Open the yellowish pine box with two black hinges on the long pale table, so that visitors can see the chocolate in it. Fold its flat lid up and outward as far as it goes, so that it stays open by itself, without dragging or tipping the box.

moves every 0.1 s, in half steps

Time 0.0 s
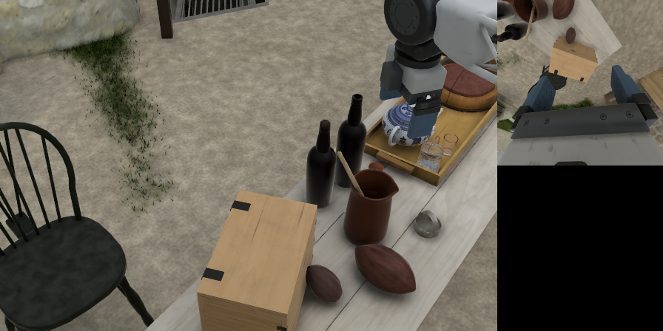C543 R564648441500600500528500404094e654601314

R500500500500500500460
R498504500498502502460
R496512499495506503460
R494524499493512507460
R492532497490518510470
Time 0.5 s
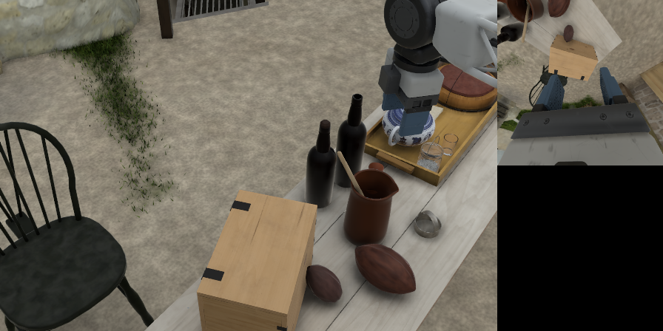C543 R563651441496600496522497402054e654601314

R489542496486524514500
R487548496483528517500
R485552495483528519500
R485550495483528517500
R484552497483528517500
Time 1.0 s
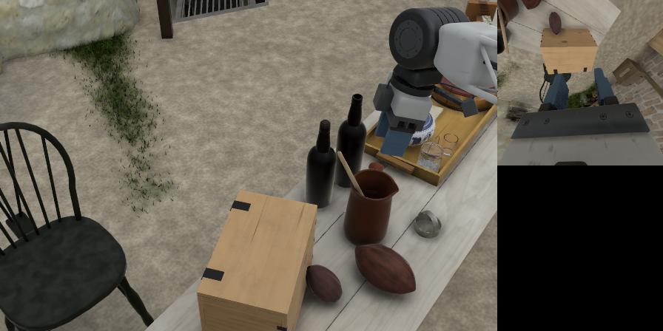C543 R559664440479596484498483401046e655602317

R484552497483530517500
R482550497483530519500
R482550497481528519500
R484552497481528517500
R484552499483530517500
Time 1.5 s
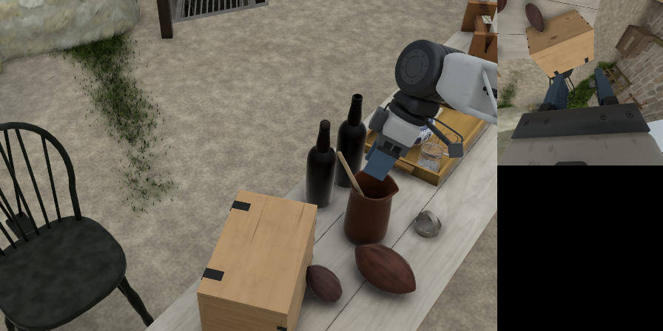C543 R555678439458588477476465409046e655603319

R484548499483530517500
R484550499483528519500
R482550499483528519500
R482550499483528517500
R482550499483528517500
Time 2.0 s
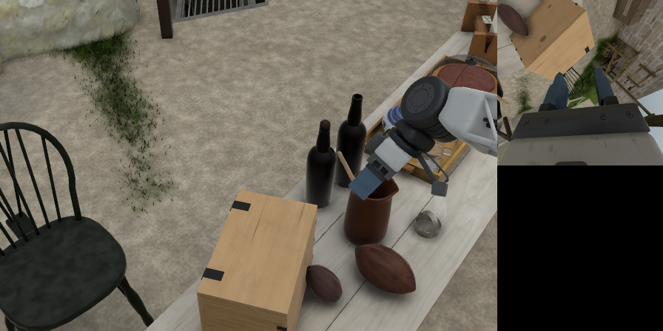C543 R550692439439576477461446425046e655604321

R484548501483530517500
R484548501483530517500
R484550501483528517500
R482550501483528519500
R482548501483530519500
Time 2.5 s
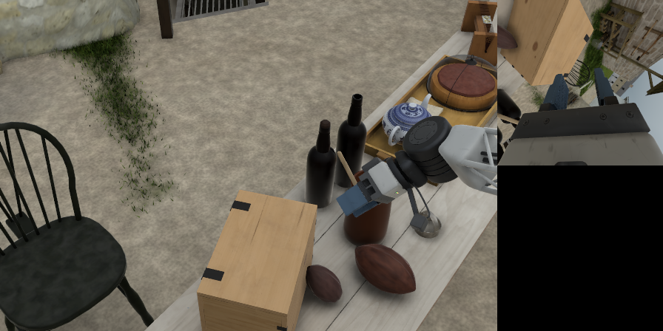C543 R545705439422561485455428447046e654606324

R482550501481530517500
R484548501483528517500
R483550503483528517500
R481548503483530517500
R481550503483530517500
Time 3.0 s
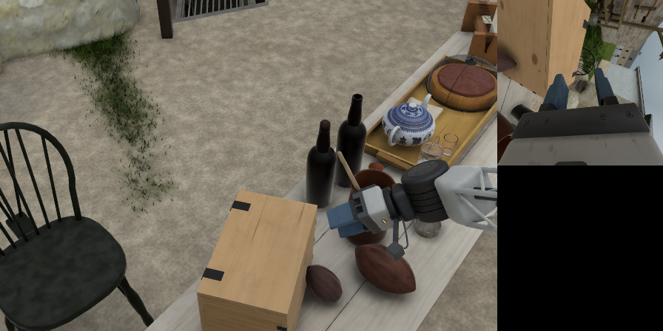C543 R540717440411546499456414473046e651609327

R481548503483528519500
R481548503483528519500
R481546503483530517500
R483546503483528515500
R483542503486524514500
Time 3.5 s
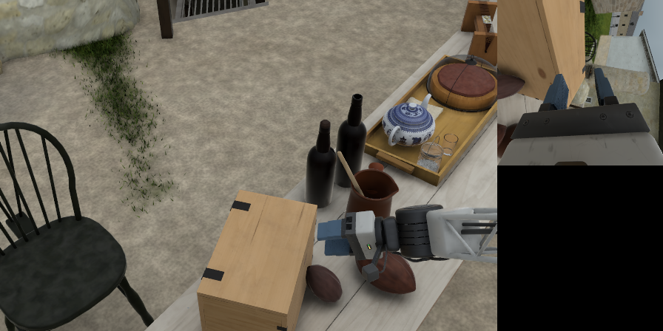C543 R536730441407533517466406498046e647613331

R486532502488520512500
R490524500490516510500
R494516501495510507500
R496510501497506504500
hold
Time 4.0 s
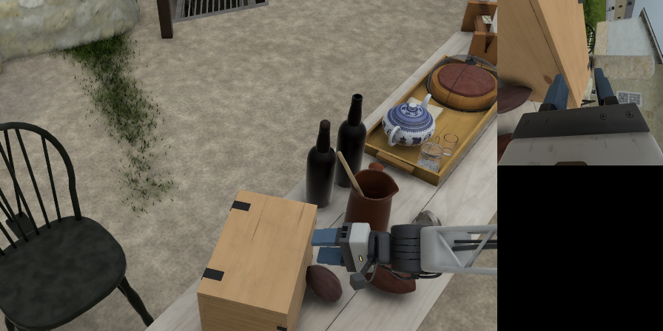C543 R533735441407528525473404507046e644616332

R500502500
hold
hold
R496502501
R485522504
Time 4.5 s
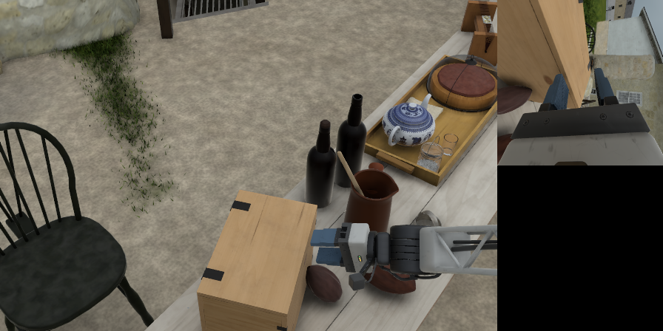C543 R533736441407528525473404507046e644616333

R474540508
R472540508e468516533
R474524508
R481512505
R487502504
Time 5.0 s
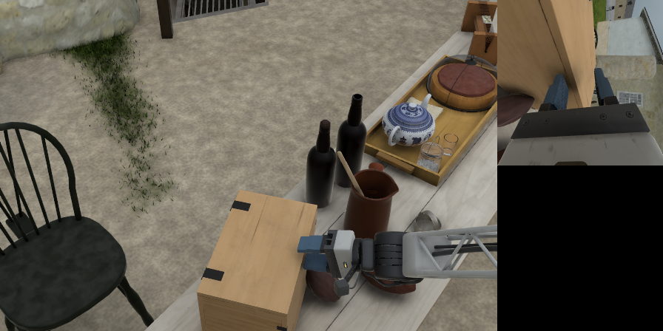C543 R526743443407528525473404507046e637620339

R493498503
R498494502
R498492502
R496490501
R494486501
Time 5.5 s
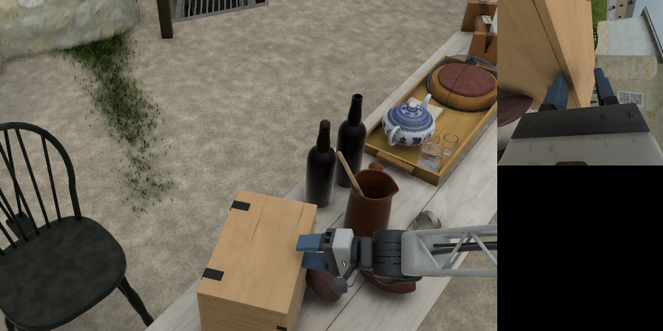C543 R526742443407528525473404507046e637619338

R493482503
R491480503
R491478503
R491484503
R496494501
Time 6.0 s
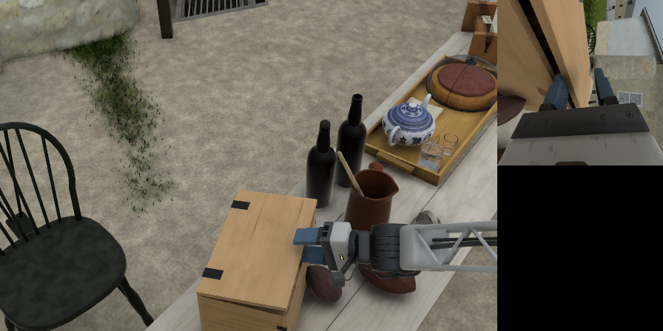C543 R524738444407528525473404507046e638618337

hold
hold
R496488501
R488474502
R477462506
R466458508498500498500
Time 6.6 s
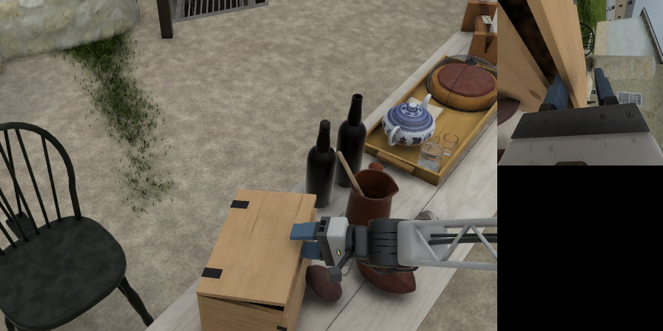C543 R522733444407528525473404507046e638617336

R458452511497500491500
R453450514496500485500
R449450516495500483500
R445450515495500481500
R443448515495500479500
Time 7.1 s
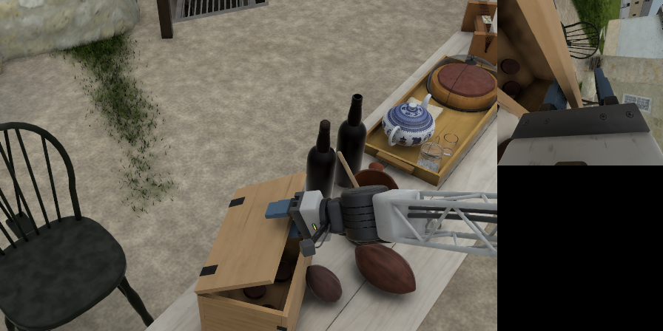C543 R509720448412541523461409510046e635615333

R440452516493500479500
R434454517493500479500
R432460519493500479500
R428466520495500479500
R426474520496500477500
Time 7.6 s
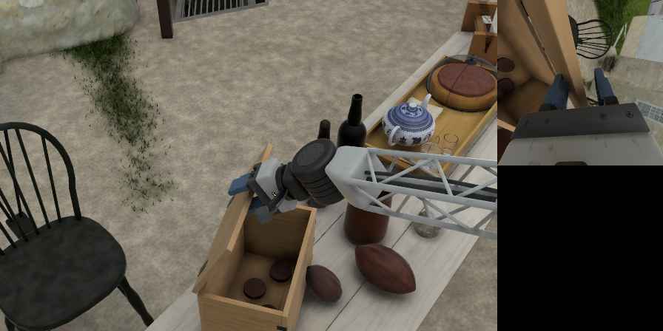C543 R494709452421557521445418515046e627615336

R428484518493500479500
R432492517493500481500
R440498516495500483500
R449502516496502485500
R460506511498500489500
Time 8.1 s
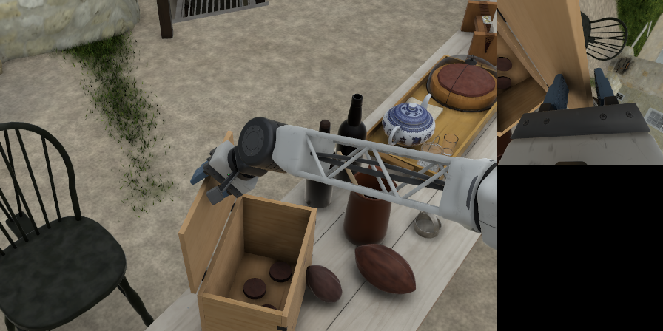C543 R475706457434573518430431519046e614623343

R468506509497500491500
R477502506499500494500
R483504503499500496500
hold
R498500502
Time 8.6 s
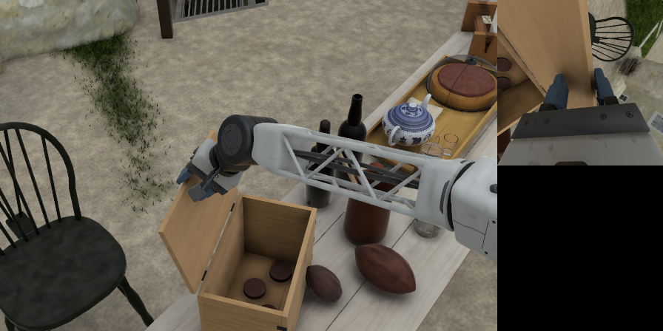C543 R469708458438577516426436520046e609627346

hold
hold
R502494498500500500540
R509484497500500500540
R517464495500500500540
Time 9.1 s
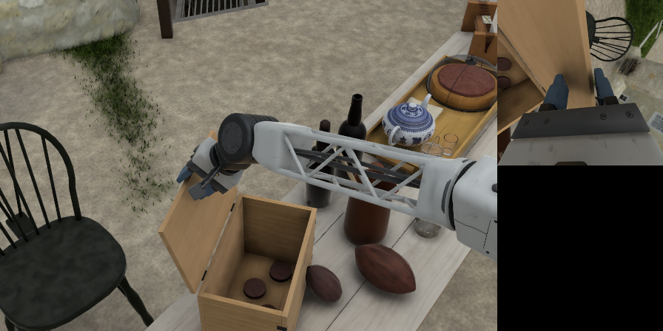C543 R470706458438576516426436520046e609626345

R528446492500500500540
R542428489500500500540
R551426486500500500530
R551436486
R545454487
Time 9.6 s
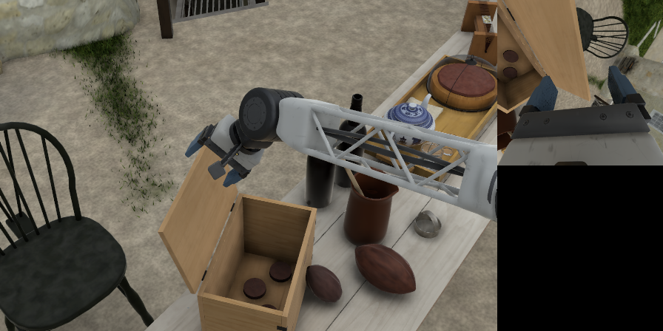C543 R481689455437576517426435520086e619618338

R532470491
R519484495
hold
hold
hold
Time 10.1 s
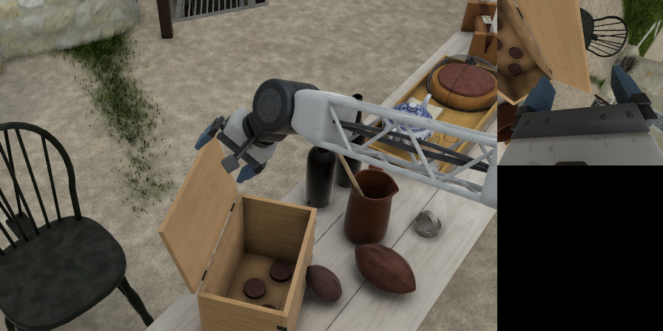C543 R485685454438576516426435520094e623616336

R500500500
hold
hold
hold
hold
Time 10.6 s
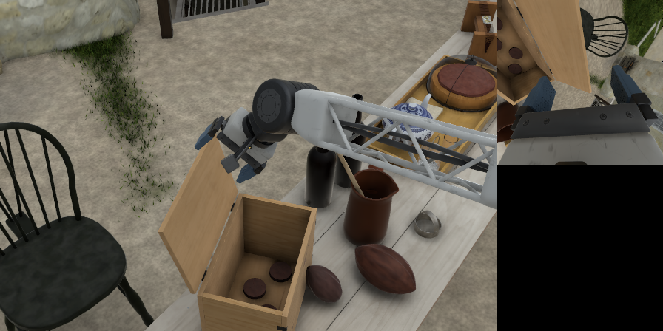C543 R485685454438576516426435520094e623616336

hold
hold
hold
hold
hold
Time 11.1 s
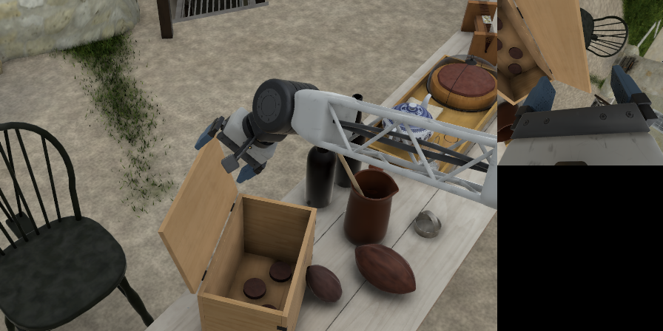C543 R485685454438576516426435520094e623616336

done
